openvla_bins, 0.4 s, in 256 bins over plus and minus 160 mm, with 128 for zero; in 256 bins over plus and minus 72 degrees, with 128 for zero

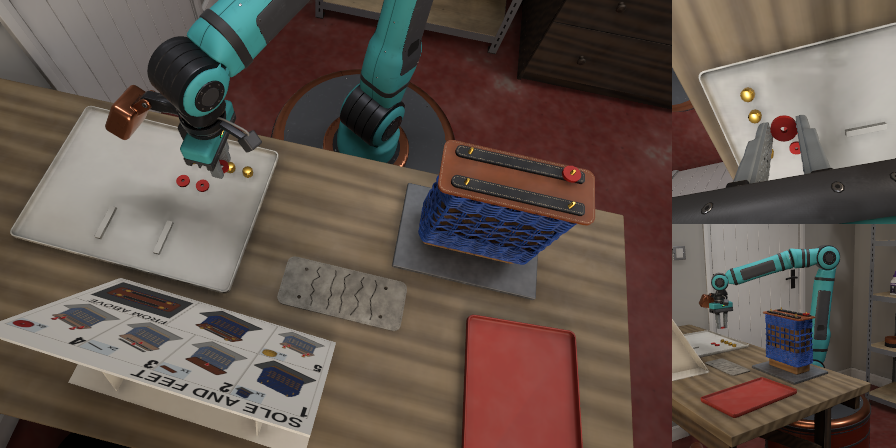R -210 -109 811, -5 40 91, -25 88 -40, 26. Base. Camera 826, 5 -40 -91

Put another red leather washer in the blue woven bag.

184 120 76 128 127 127 0 128 128 128
